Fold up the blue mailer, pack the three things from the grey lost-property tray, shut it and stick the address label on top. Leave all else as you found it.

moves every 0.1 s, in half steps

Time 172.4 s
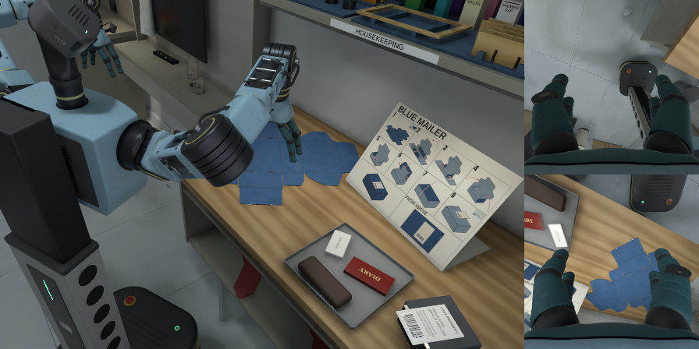C538 R509631450500600500413500548112t519434631i519566631m481566631r481434631e482588379 L366634570500600500587500451112t519566631i519434631m481434631r481566631e304586525

R498500498 L498500498
R498494498 L498494498
R498482498e500482500 L498482498e500482500
R498464498e500464500 L498464498e500464500
R498448498e500450500 L498448498e500450500
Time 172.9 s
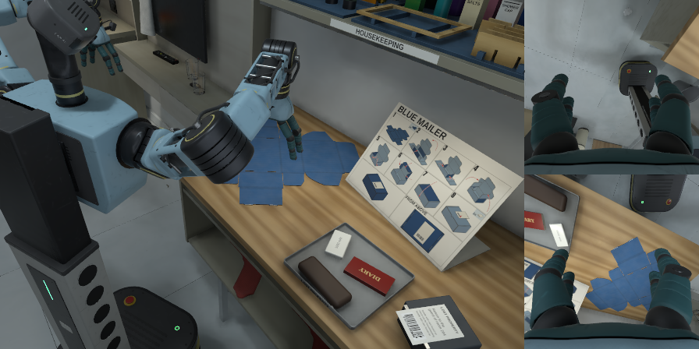C538 R509628450500600500412500548112t519434631i519566631m481566631r481434631e481586379 L366631570500600500587500451112t519566631i519434631m481434631r481566631e304583525

R498436498e502446502 L498436498e502444498
R498438498e502446502 L498438498e502444500
R498440498e502446502 L498440500e502444500
R500444500e500446502 L498444500e502446500
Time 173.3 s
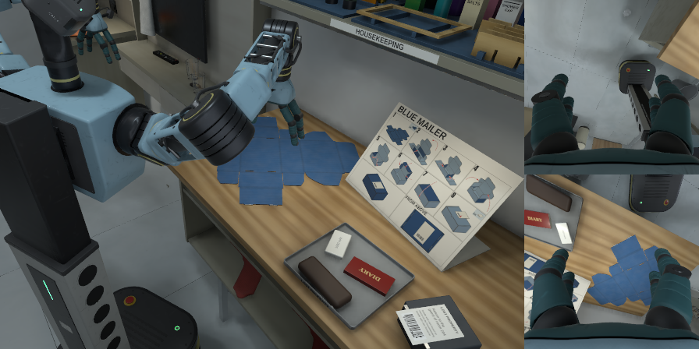C538 R509619450500600500413500548112t519434631i519566631m481566631r481434631e482576380 L366622569500600500587500451112t519566631i519434631m481434631r481566631e304574525

R500450500e500448500 L498450500e500450500
R498454498e500450500 L498454498e500452502
R498464498e500452498 L498464498e498454502
R498478498
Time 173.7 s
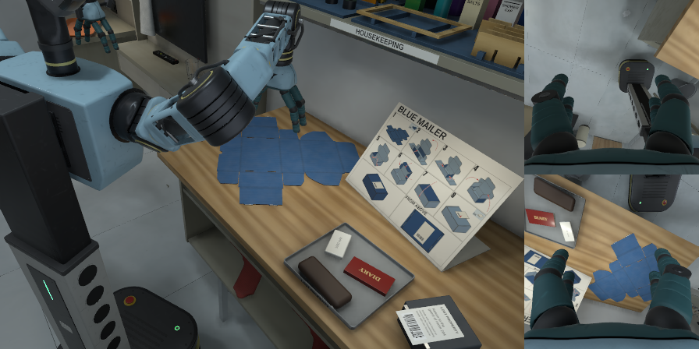C538 R509609450500600500412500548112t519434631i519566631m481566631r481434631e482567380 L366612570500600500587500451112t519566631i519434631m481434631r481566631e304565525

hold
hold
hold
hold
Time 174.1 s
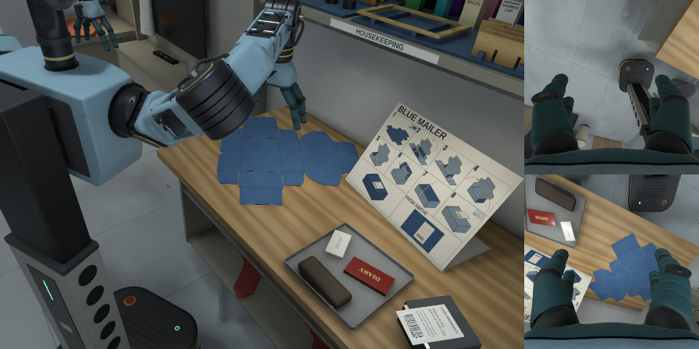C538 R509608450500600500413500548112t519434631i519566631m481566631r481434631e482566380 L366612570500600500587500451112t519566631i519434631m481434631r481566631e304563525

hold
hold
L498498498500498500500
L492496503501492496500
L479494507501480492500
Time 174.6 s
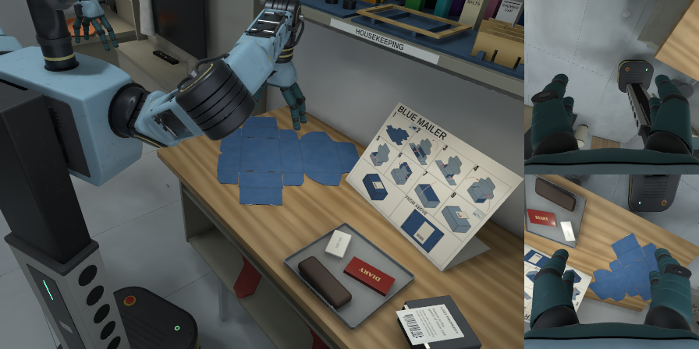C538 R509608450500600500413500548112t519434631i519566631m481566631r481434631e482566380 L365611570501600500589499454112t519566631i519434631m481434631r481566631e304564525

L462492513500464486500
L447490517499446482500
L437494520495430475500
L434502521490418468500
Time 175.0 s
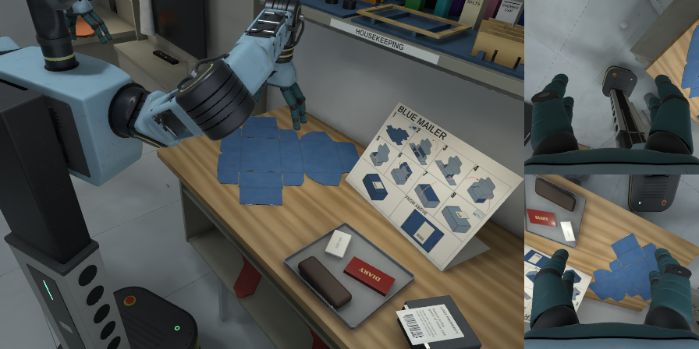C538 R509608450500600500413500548112t519434631i519566631m481566631r481434631e482566379 L358610573511599501597489480112t519566631i519434631m481434631r481566631e296570522

L440514522483410463500
L455526520474406458500e450612493
L481538518462404456500e467628506
Re500498502 L516544514452408455500e489638521
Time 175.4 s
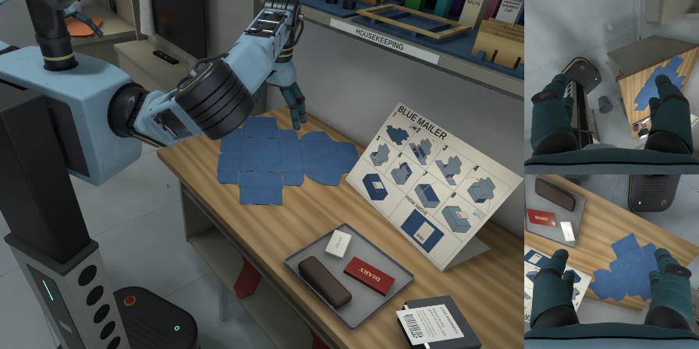C538 R509608450500600500413500548112t519434631i519566631m481566631r481434631e482565380 L350614577539592499583465543112t519566631i519434631m481434631r481566631e287589521

L559546510442418456500e519638541
L607538503435430461500e550630559
L646526494431442472500e584614578
L676516484429450488500e616588593
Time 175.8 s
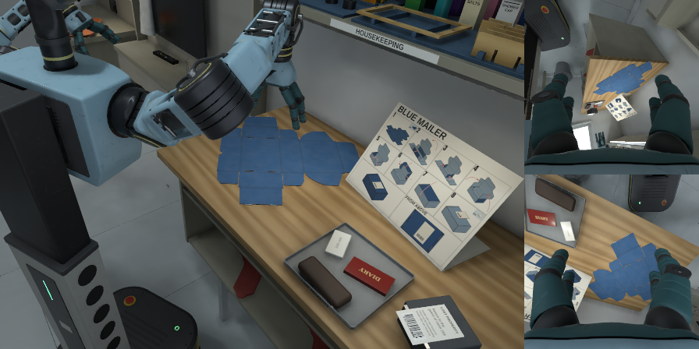C538 R508608450500600500413500548112t519434631i519566631m481566631r481434631e482566380 L369621578560578486549477584112t519566631i519434631m481434631r481566631e293612529

L687514477432456509500e631550593
L677524474441460530500e630512583
L653534477453460546500e622482569
L622542482468456556500e607460555
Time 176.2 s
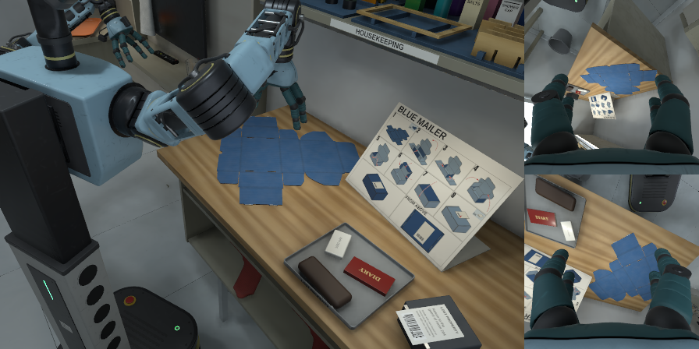C538 R509608450500600500413500548112t519434631i519566631m481566631r481434631e482566379 L396625574553580473531512595112t519566631i519434631m481434631r481566631e315617545

L592544491483454562500e595442543
L569540499495452562500e582438532
L549532509506450559500e574436522
L532522517515452555500e565436515
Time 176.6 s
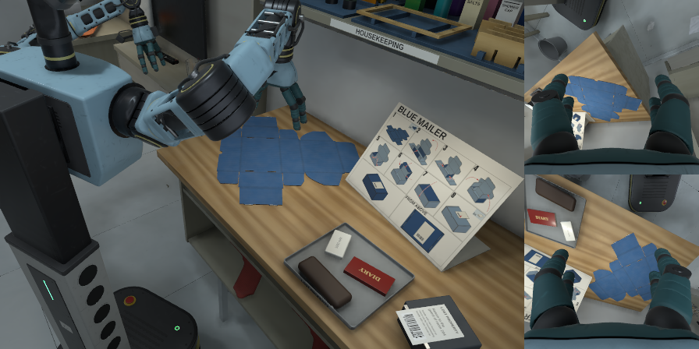C538 R509608450500600500413500548112t519434631i519566631m481566631r481434631e482566379 L411633574525595480492523597112t519566631i519434631m481434631r481566631e331607551

L519512521520454547500e557436508
L509506523523460539500e544442502
L501500524522466531500e535452499
L497496520519474523500e525464497
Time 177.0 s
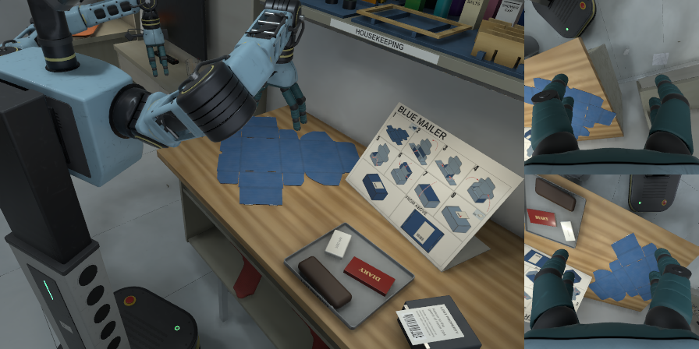C538 R509608450500600500412500548112t519434631i519566631m481566631r481434631e482566379 L412634578506600494468508595112t519566631i519434631m481434631r481566631e340597552

L496494514512482514500e518476499
L495498507507490507500
hold
hold
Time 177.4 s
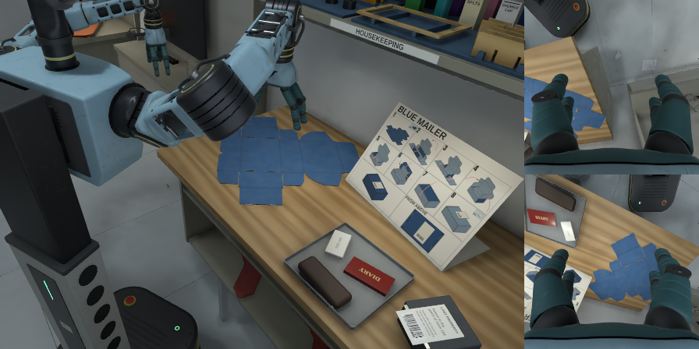C538 R509608450500600500413500548112t519434631i519566631m481566631r481434631e482566379 L412634580500600500460500592112t519566631i519434631m481434631r481566631e342594552

L498498500
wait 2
Lt500501500i500499500m500499500r500501500
Lt500506497i500494497m500494497r500506497
Lt500516491i500484491m500484491r500516491
Lt500523485i500476485m500476485r500524485
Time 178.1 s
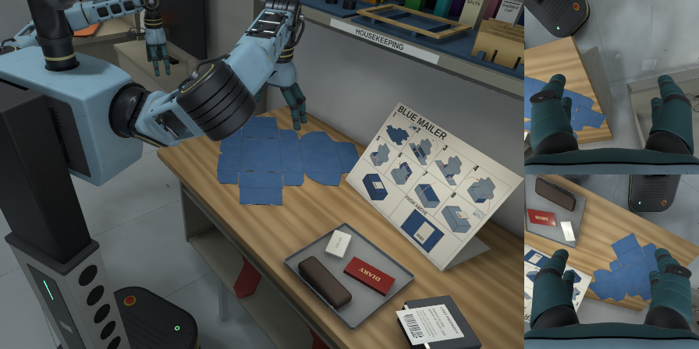C538 R509608450500600500413500548112t519434631i519566631m481566631r481434631e482566379 L412634580500600500460500592112t519569630i519431630m481431630r481569630e342594552

Lt500522485i500477484m500477484r500523484
Lt500514489
hold
hold
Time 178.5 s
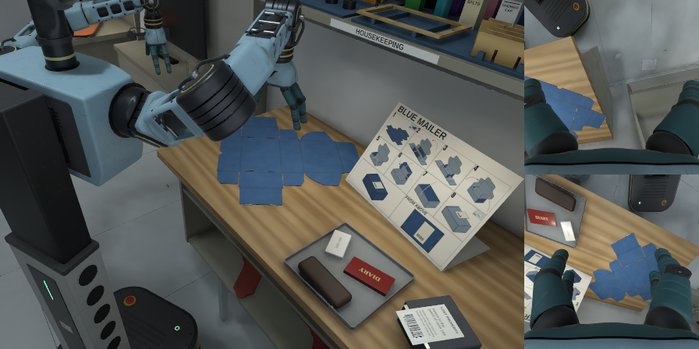C538 R509608450500600500413500548112t519434631i519566631m481566631r481434631e482566379 L412634580500600500460500592112t519593614i519408615m481408615r481592615e342594552

hold
Rt500499500i500501500m500501500r500499500
Rt500493497i500507497m500507497r500493497
Rt500484491i500517491m500517491r500483491
Rt500477485i500524485m500524485r500476485
Rt500478485i500523484m500523484r500477484
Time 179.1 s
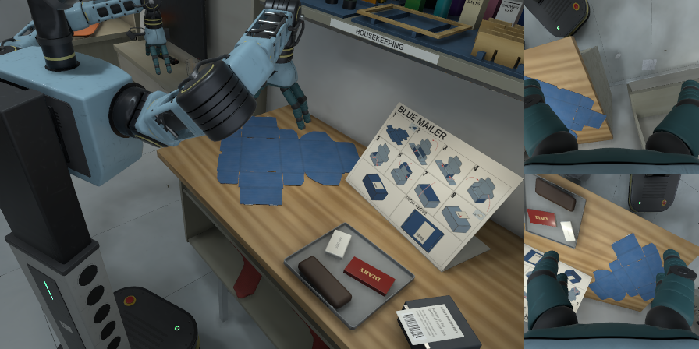C538 R509608450500600500413500548112t519424626i519575627m481575627r481425627e482566379 L412634580500600500460500592112t519592615i519407614m481407614r481593614e342594552

Rt500486489
hold
hold
hold
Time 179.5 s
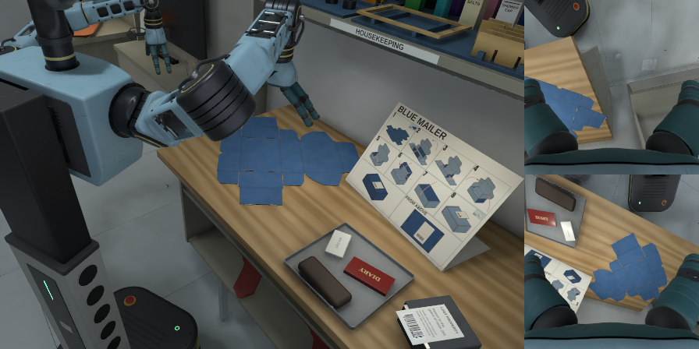C538 R509608450500600500413500548112t519407614i519594613m481594613r481406613e482566379 L412634580500600500460500592112t519592615i519407614m481407614r481593614e342594552

B499500498
B497498489
B493494474
B488491458
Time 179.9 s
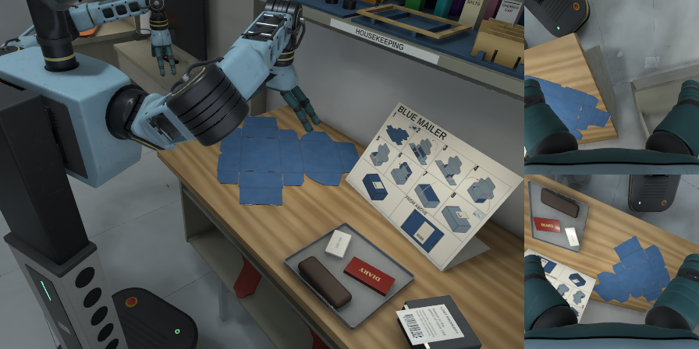C538 R509608442500600499415500553112t519408614i519594613m481594613r481406613e479566374 L419634577500600499465501594112t519592615i519407614m481407614r481593614e347594552

B484489446
B482488437
B481487433
B480487433
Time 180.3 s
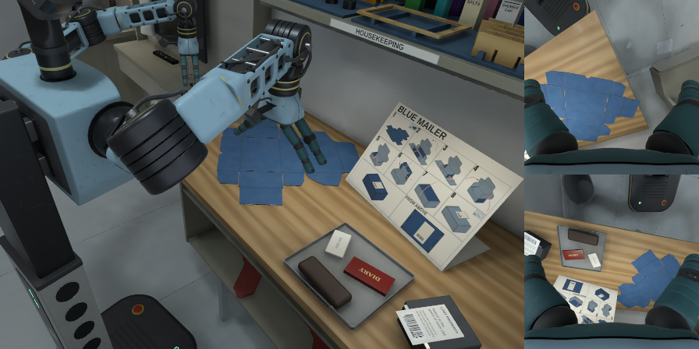C538 R508608407500600500427500568112t519408614i519594613m481594613r481406613e466566349 L446634557500600500484500599112t519592615i519407614m481407614r481593614e368594548

B481488437
B484490445
B488492457
B492494471
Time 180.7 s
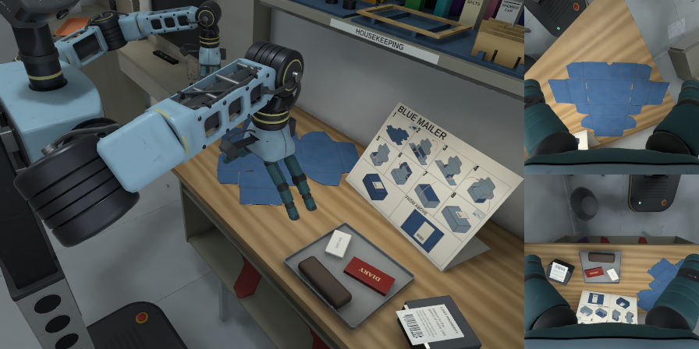C538 R502608382500600500438500578112t519408614i519594613m481594613r481406613e450566328 L462634539500600500499500600112t519592615i519407614m481407614r481593614e387594541

L497502505 B497497487
hold
hold
hold
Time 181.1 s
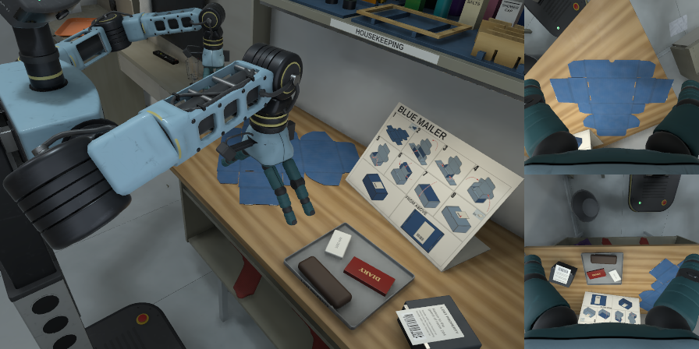C538 R502608380500600500439500580112t519408614i519594613m481594613r481406613e448566326 L465634538500600500501500600112t519592615i519407614m481407614r481593614e390594539

hold
hold
hold
hold
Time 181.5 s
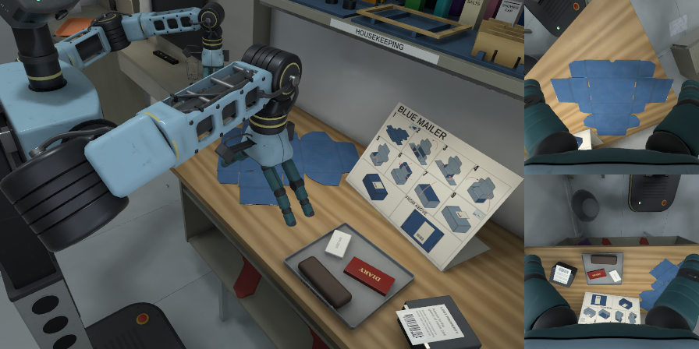C538 R501608379500600500439500580112t519408614i519594613m481594613r481406613e448566326 L465634537500600500501500600112t519592615i519407614m481407614r481593614e390594540

hold
hold
hold
hold
